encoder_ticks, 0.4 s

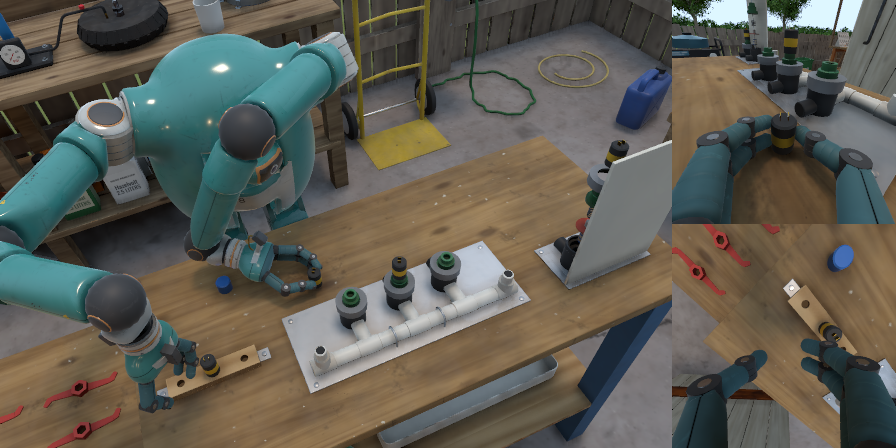R joints 95 63 -59 88 91 -99 -95, 549 -236 968, 0 0 -100, -78 62 0, 36, tips 0 -27 145, 12 26 146, -12 26 146. L joints 137 -12 -125 95 -77 102 86, 375 47 882, 55 79 -27, 82 -57 0, 21, tips 0 19 145, 12 -19 146, -12 -20 146. Torso joints 433. Base. Camera 1011 -71 1725, -65 19 -73, 37 93 -9
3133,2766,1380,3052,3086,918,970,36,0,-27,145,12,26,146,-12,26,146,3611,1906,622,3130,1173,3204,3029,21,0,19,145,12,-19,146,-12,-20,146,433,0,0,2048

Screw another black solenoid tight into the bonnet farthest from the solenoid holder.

3139,2774,1396,3140,3108,902,1055,36,0,-27,145,12,26,146,-12,27,147,3614,1910,625,3135,1173,3198,3029,23,0,21,145,12,-21,146,-12,-21,146,433,0,0,2048
